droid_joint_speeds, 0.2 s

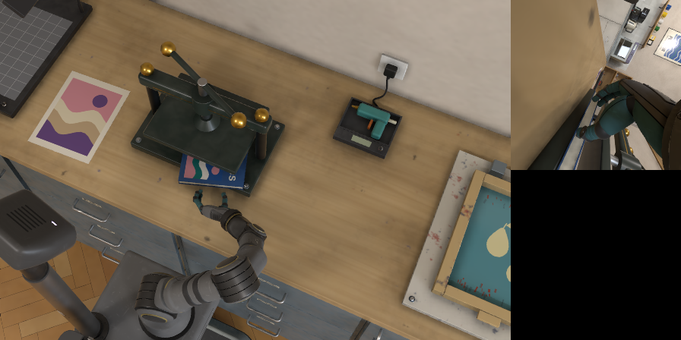R joints 75 41 49 133 -121 -50 -41, 416 44 902, 80 42 -43, -44 90 7, 53, tips 13 7 105, 17 72 106, 3 72 106. Torso joints 532. Camera -242 -388 2645, 40 18 -90, 42 -91 1

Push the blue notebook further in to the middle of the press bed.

[-0.03, 0.03, 0.02, -0.04, 0.05, 0.06, 0.01, 0.34, 0.000, 0.000, 0.000, 0.000, 0.000, 0.000, 0.000, 0.000, 0.000, 0.000]
